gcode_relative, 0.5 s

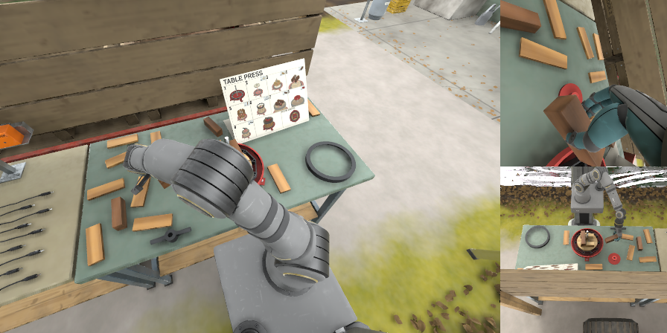R 460 271 154, -5 -35 -93, 91 38 -19, 29, tips 13 18 104, 19 60 105, 5 60 106. Base. Camera 7 135 747, 54 -20 -82, -34 -94 0

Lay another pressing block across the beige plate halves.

G91 G1 X-3.1 Y-43.5 Z35.0 A-0.1 B-0.6 C19.7 S14.2
M100 (thumb) -0.9 0.1 -0.1
